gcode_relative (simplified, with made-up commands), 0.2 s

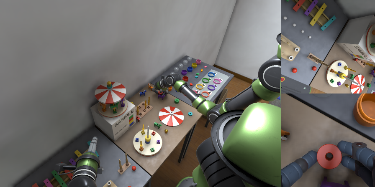R 647 -348 21, 23 -33 -91, -82 -57 0, 28, tips 0 -22 145, 12 21 147, -12 25 146. L 437 368 337, 52 -27 -81, 44 -73 52, 126, tips 0 75 145, 12 -74 147, -12 -74 147. Base. Camera 123 457 934, 48 -53 -70, -75 -67 0

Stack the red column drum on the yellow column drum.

T1 G91 G1 X0.0 Y0.0 Z0.0 A0.0 B0.0 C0.0 S21.0
T1 M100 (thumb) 0.0 0.7 0.1
T1 M100 (index) 0.0 0.8 0.2
T1 M100 (middle) 0.0 -1.0 0.0
